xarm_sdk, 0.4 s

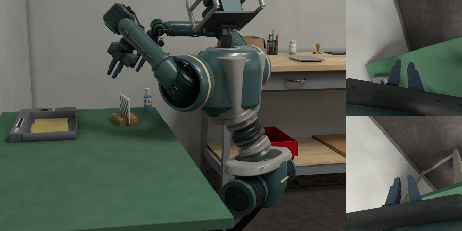R 584 -182 991, 51 11 -85, -83 -17 -53, 16. L 543 15 988, 51 10 -85, -84 -17 -52, 16. Base. Camera -804 1480 1285, 56 -79 -23, -81 -58 1
right.set_servo_cartesian([583.9, -182.4, 990.9, -148.2, 0.3, -78.3])
right.set_gripper_position(127)
left.set_servo_cartesian([543.4, 15.3, 988.4, -148.7, 0.0, -78.9])
left.set_gripper_position(126)
base.move(0.0, 0.0, 0.0)

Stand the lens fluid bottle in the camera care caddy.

right.set_servo_cartesian([583.8, -181.5, 991.0, -148.3, 0.3, -78.2])
left.set_servo_cartesian([543.4, 16.1, 988.5, -148.6, -0.1, -78.8])
base.move(5.9, -13.4, -5.3)
